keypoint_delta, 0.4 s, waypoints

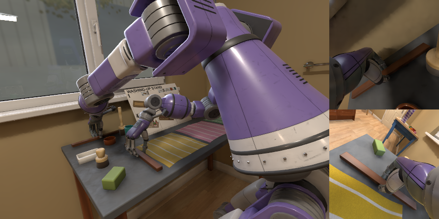R -130 308 617, 0 100 0, -76 0 -65, 19, tips 16 28 124, 21 63 125, 4 62 125, -12 61 122. L -404 310 870, 0 100 0, 66 0 -75, 19, tips 16 -29 124, 21 -63 125, 4 -63 125, -13 -62 122. Base. Camera 329, -2 21 98, 100 8 0

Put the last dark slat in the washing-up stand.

R499453499489499491512499510t500517495i500491497m500495498r500497499 L494471492491501511510501488t499484495i500511497m501505499r500502500 B500500500
